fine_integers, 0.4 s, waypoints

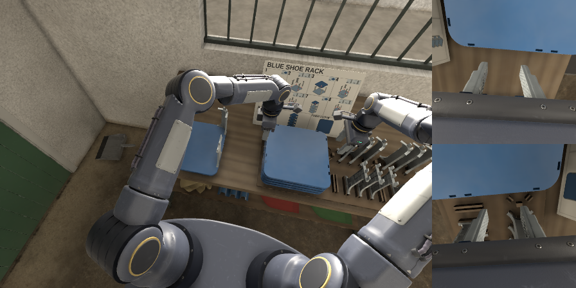R 576 -361 150, 1 5 -100, 100 1 1, 50. L 575 -71 153, 0 -5 -100, -100 0 0, 50. Base. Camera 43 14 835, 53 12 -84, 22 -98 0
57647,-36119,15021,-21929,-22045,-624,5020,57472,-7111,15287,21983,-21951,485,5020,0,0,0

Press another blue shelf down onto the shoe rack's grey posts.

57573,-35955,13238,-21886,-21997,-597,5020,57471,-7174,13475,21951,-21913,582,5020,0,7,1
